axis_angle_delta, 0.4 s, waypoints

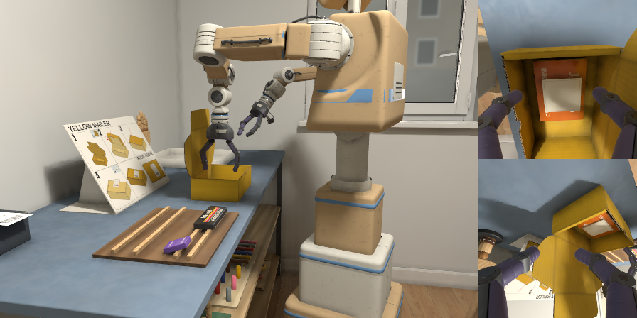R 469 -141 190, 31 59 -74, -89 46 0, 44, tips 0 -30 146, 0 30 147. L 405 147 107, 2 0 -100, 95 31 2, 87, tips 0 52 146, 0 -52 147. Base. Camera -266 1194 362, 49 -85 -18, -87 -50 -1

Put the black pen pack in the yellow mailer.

right position: 0.0 0.0 0.0; rotation: -0.97 0.12 -0.20 0.2; gripper: 4.4; thumb: 0.0 0.0 0.0; index: 0.0 0.1 -0.1
left position: -5.6 15.3 0.0; rotation: -0.07 1.00 0.03 1.5; gripper: 8.8; thumb: 0.0 0.0 0.0; index: 0.0 0.0 0.0
